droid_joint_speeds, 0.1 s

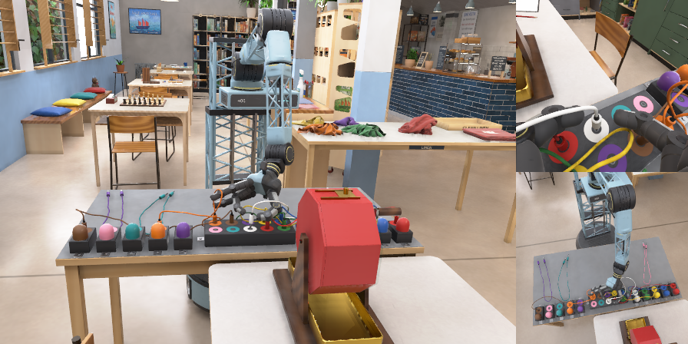R joints 5 65 0 100 45 -47 73, 863 -209 94, 63 -57 -52, -64 -77 7, 37, tips 0 -35 160, 30 124 157, 0 25 160, -30 135 146. Torso joints 640. Base. Camera 1984 -550 614, -91 29 -31, 30 95 4

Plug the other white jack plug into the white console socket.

[-0.02, -0.03, 0.08, -0.34, 1.34, 0.14, -1.03, 0.76, 0.000, 0.016, -0.005, 0.000, 0.000, 0.000, 0.000, 0.000, 0.000, 0.000, -0.084, 0.120, 0.003, -0.002, 0.000, -0.01]
